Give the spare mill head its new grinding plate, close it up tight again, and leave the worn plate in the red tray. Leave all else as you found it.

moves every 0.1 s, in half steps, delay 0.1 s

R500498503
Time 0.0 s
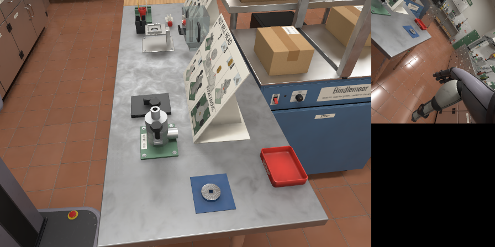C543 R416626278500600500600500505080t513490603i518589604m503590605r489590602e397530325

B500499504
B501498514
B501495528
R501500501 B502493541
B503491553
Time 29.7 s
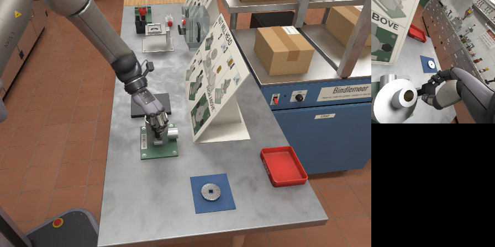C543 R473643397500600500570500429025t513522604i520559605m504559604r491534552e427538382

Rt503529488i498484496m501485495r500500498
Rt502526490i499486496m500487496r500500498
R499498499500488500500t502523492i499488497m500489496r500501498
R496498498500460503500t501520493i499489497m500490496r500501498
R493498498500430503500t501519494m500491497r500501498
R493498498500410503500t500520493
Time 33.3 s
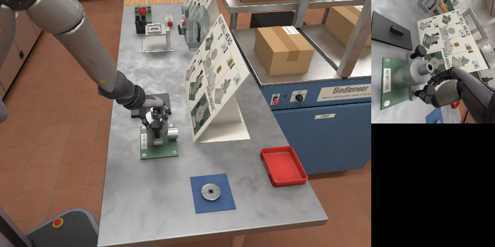C543 R472643398509599490574501568028t520520604i520559605m504564606r491536548e432533357

Rt494493500i500506500m501502500r500498505
Rr500499504
Rt497498500r500499503
R500498500501506501500r500500502
R501498499507516505500r500500502
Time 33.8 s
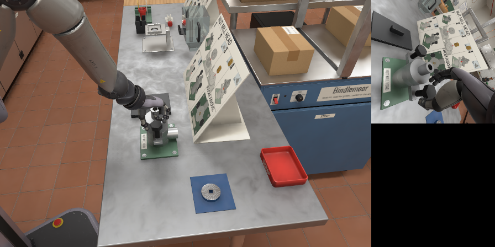C543 R472643398509599490574501567042t514512605i520566605m505567605r491534554e432533357

R503498497510524507500t499500500
R504498496512530508500e506504489
R503500494512532508500
R503500494512534508500
R503500494511528506500
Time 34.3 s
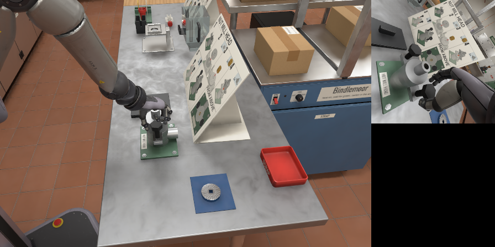C543 R473643397503600495583500556042t513512605i520566605m505567605r491534556e433534356

hold
hold
hold
hold
R499498501500504500500
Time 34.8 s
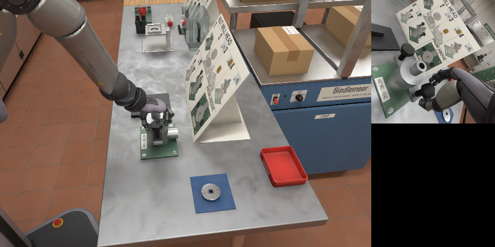C543 R473643396500600500589500545042t513512605i520566605m505567605r491534556e433534355

R499498501500506500500t500504500i500496501m500496500
Rt500508500i500493501m500491500
Rt501512499i499495500m500495499r500500499
Rt500502500i500497500m500497500r500499500
Rt500503499i500496499m500498499
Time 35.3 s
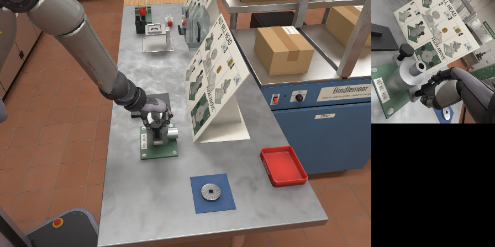C543 R473643396500600500590500543029t513519604i520561606m505561605r491534555e433534356

Rt501520494i499488497m500490497r500500499
Rt504535485i498480494m499483493r500500497
Rt505540480i497478492m499481492
R499498501500498500500r500500498
R499498501500490500500i498478492m500481492r500500498
R500498500500478500500t504536483i499479493m501483493r500500498
R500496500500466500500t503531487i500482495m501485495r500500498
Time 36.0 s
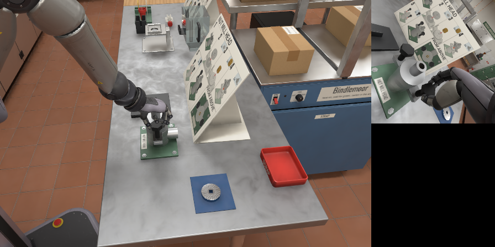C543 R473643396500600500589500545025t513521604i519559605m504557604r491534552e433534355

R499494501500460500500t501527490i499484496m500488496r500500498
R499492501500456500500t499523492i499486496m499491496r500501498
R497490503500456500500t496519494i499488497m500493497r500501498
R497486503500460500500t494515496i500490498m500496499r500501498
R499484501500466500500t493513497i500491498m501497499
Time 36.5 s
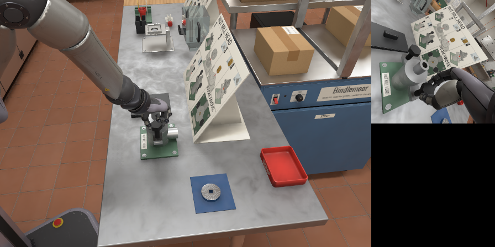C543 R473643396500600500574500567025t518520604i520558605m505556604r491534549e436536345

R497486500500476500500t494511497i499493498r500501499
Rt499507499i499496499m500496499
Rt501510498i499495499m500494498r500501499
Rt503515496i498493498m500492497
Rt503517495
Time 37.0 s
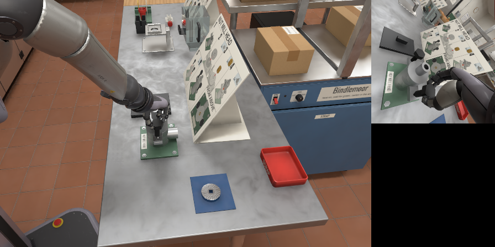C543 R473641396500600500564500577026t511520604i521557605m505559605r491536547e436537341

Rt503518495i498491498m500491497
R497490500t502520495i498490498m500490497
R499476501t502520494i498489497m500489496
R507472496500506500500
R525482488500518500500t502518495i498490498m500490497
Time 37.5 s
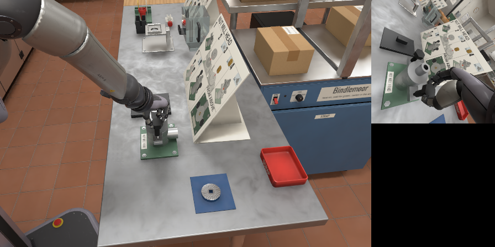C543 R473640396500600500564500577025t512521604i520557605m505558605r491536547e435536341

R542498481499530499500
R553512475499540499500t502516496i499491498m499491498
R556522476497544497500t502514497i499492498m500492498
R558526474496546496500t502513497i499493498m500493498
R556526476496546496500t502511498i498494499m500494498
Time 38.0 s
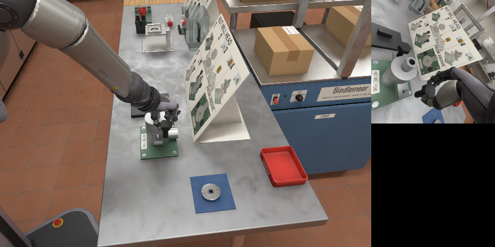C543 R482640392500600499580500560025t512520604i521557606m505558605r491536547e435536348

R558526477495546494500t501510498i498495499m500495498
R556532478495542494500t501510498
R552544480495538494500
R539558483496530496500
R522572491496518496500e546556523
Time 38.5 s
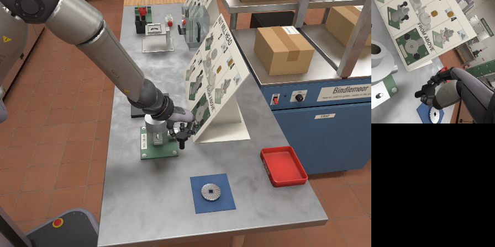C543 R493646388502600496593499536026t513519605i520557606m505558605r491536547e438539358

R509574498496508496500e546558509
R500568500
R499554501
R496540501
R499524501
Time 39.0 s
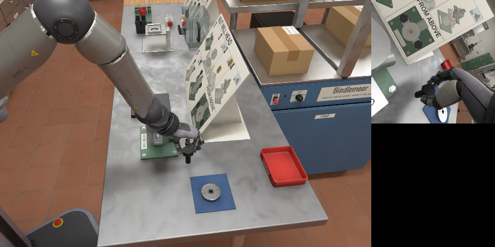C543 R496661386504600493596498529026t513519605i520557606m505558605r491536547e447551361

R497512500
Rt500505499i500497499m500498499
Rt500499500i500500501m500500501
Rt500498500i500502500m500501500
Rt500497500i500503500m500503500
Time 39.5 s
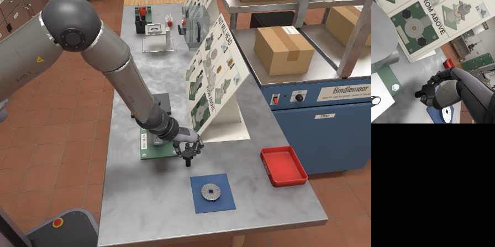C543 R496663386504600493596498529027t513518605i520558606m505558605r491536547e448552361

Rt500497500i500504499m500504499
Rt500497500i500504500m500504500
Rt500499500i500504500m500502500r500499503
Ri500502500r500499504
R499498501t500501500i500500499r500500505
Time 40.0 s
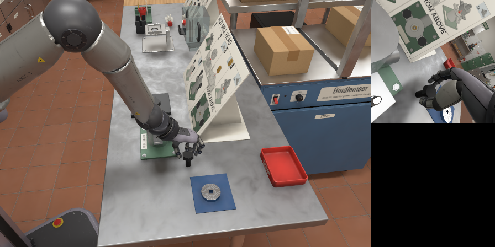C543 R496663386504600493596498529035t513515605i520563606m505563605r491536547e448552361

Rr500499505
Rr500499504
Rr500499503
hold
Rr500500501
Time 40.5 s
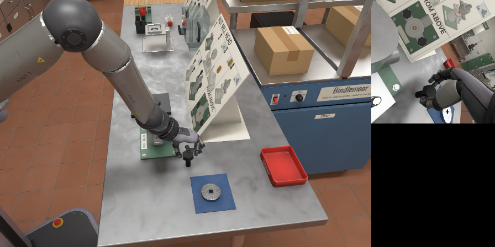C543 R496663386504600493596498529035t513516605i520563605m505563605r491534555e448552361

R499496501t500496500i500504500m500504500
R499484501t500494500i500506500m500506500
R499468501t500495500
R497456500
R497454500
R497464500
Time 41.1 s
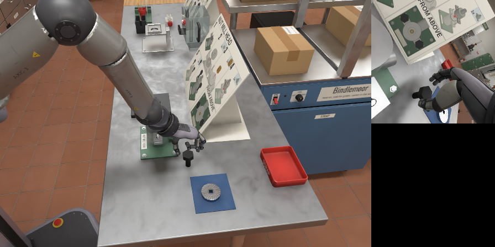C543 R496659386504600493596498529045t513510605i520569605m505569605r491534555e446550361

hold
hold
hold
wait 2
R500494508501502499500
R502486526506506495500e497498503
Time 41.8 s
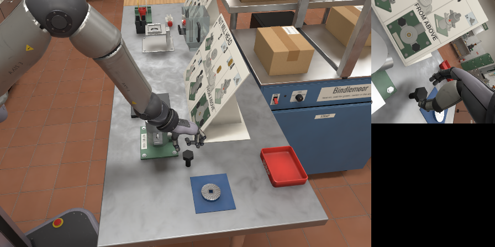C543 R496655386504600493596498529046t513510605i520569605m505569605r491534555e444546362

R505472553509512489500e495498507
R504458578515520484500e492496512
R497446598519528482500e489492518
R484438610519536485500e486492523
R464434612517540489500e485490525
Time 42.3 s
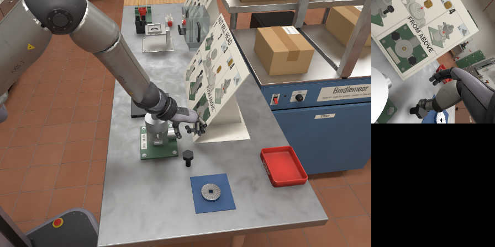C543 R497650397511599500598489519046t513510605i520569605m505569605r491534555e443545363

R442434605513544499500e483488526
R420440593508544506500e480488526
R402448576502540514500e480488526
R394458562498534521500e482490522
R396466546495526524500e484490518
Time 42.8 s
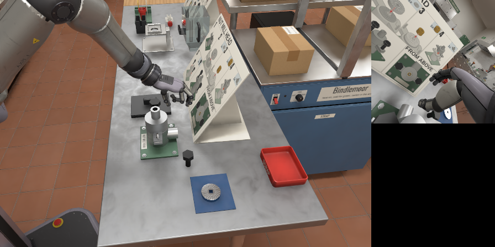C543 R487638417514599505599487489046t513510605i520569605m505569605r491534555e439543369

R411476533493518522500e488494514
R437484520494512517500
R464490511
R483496505
hold
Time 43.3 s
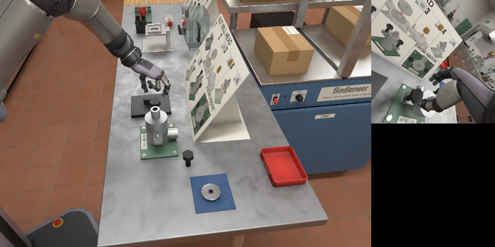C543 R470633424501600500597499476046t513510605i520569605m505569605r491534555e437542371

hold
hold
R500500500
R500506500501500501500
R500528500
R497552500
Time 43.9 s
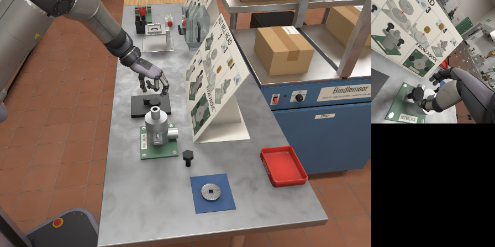C543 R470634424500600500597500476046t513510605i520569605m505569605r491534555e437542372

R497560500
R497556500
R497536500
R497518500
R497506500
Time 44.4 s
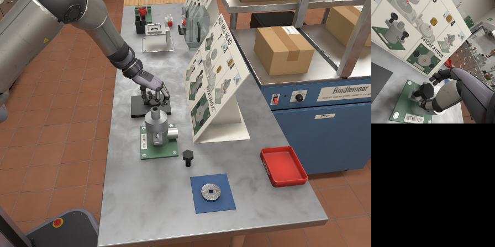C543 R470644424500600500597501476046t513510605i520569605m505569605r491534555e439547376

Rt500506500i500496500m500496500
Rt500512500i500488500m500488500
Ri500488500m500488500
Rt501510498i499495500m500496499
Rt502524492i498490497m500492496r500500498
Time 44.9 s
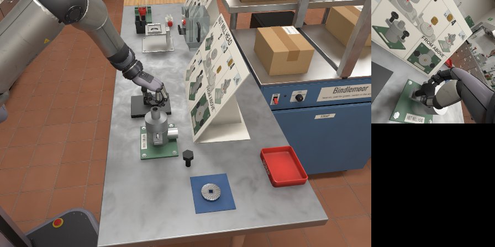C543 R470644424500600500597501476028t513519605i520560605m505559605r491534555e439547376

Rt504538482i498482494m499485493
Rt505539480i498479493m499483492r500500498
Rt505539479i498477492m500481492r500500498
Rt504538481i497478493r500500498
Rt504534484i496481494m500483493r500500498
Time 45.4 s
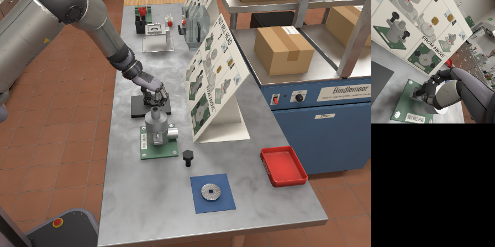C543 R469644424500600500597501476024t513522604i522559605m505559604r491534552e439547376

Rt503530487i496485495m499486495r500500498
Rt502525491i497488497m499489497r500500498
Rt501521493i498490497m500491497r500500498
R499498499500482500500t501516495i498492498m500493498r500501498
R497498497500454500500t501514496i498493498m500494498r500501498
R497498497500426500500t500515496i498492498
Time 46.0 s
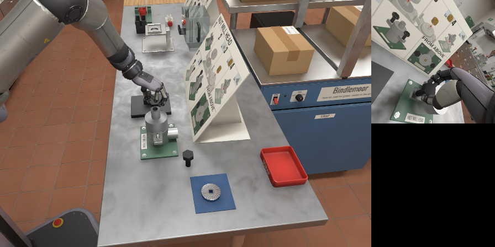C543 R470644424499600500598501480025t513521604i521559605m505559605r491535549e439546375

R499498499500408500500t500518495i498491498m500492498r500501499
R499498499500414500500t500509498i499495499m500496499
R499498499500434500500t499500500i501500500m500501500r500500501
R503498500500458500500t500499500i500502500m500502500r500499501
R510500505t499498500i500503500m500503500
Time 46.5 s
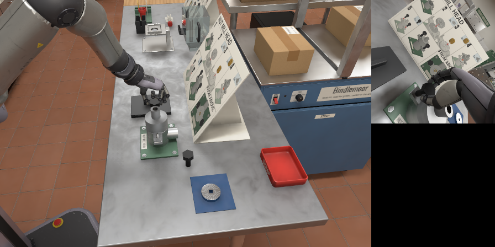C543 R470644424499600500595501532028t515519605i521560605m504559605r491535548e441544365

R517500506t499497500i500504500m500504500
R522500509t498492499i500508500m500508500r500500502
R524502502t497493499i500506500r500499504
R523502492501498499500t497495499i499504500m501505500r500499505
R523502487501496499500t496500499r500499504
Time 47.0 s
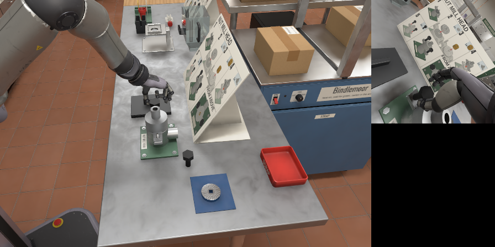C543 R472644425499600500592501538047t515507604i521568605m505567605r492534550e442545365

R529500487t496503500r500500503
R531500496499496499500t496505500
R534502507500496500500t497507500
R529500520500494500500t499508500r500500501
R520500531t501509500
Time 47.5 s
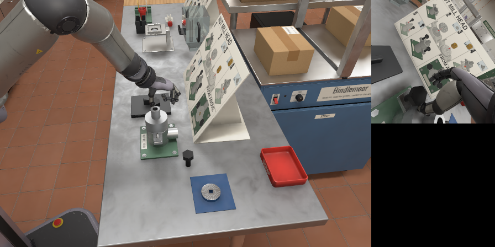C543 R478645424499600500591500541051t509505604i520569605m505569605r492534555e443546364

R508500536500496500500t504509501
R495500539500496500500t506508501
R483498537500496500500t507505501
R472500531500494500500t508501501
R464500520t508497501
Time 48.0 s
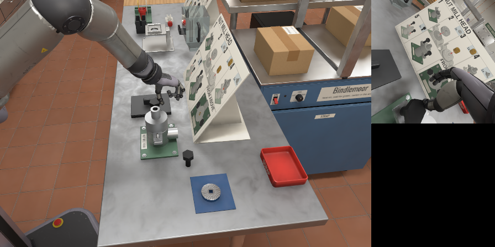C543 R480645429499600500590500544039t508517604i520569605m505569605r492534556e443547368

R460500507500496500500t507493501
R461500493500496500500t505490500
R467500482500494500500t502488500
R477500472t498487500
R489500467500496500500t495489500
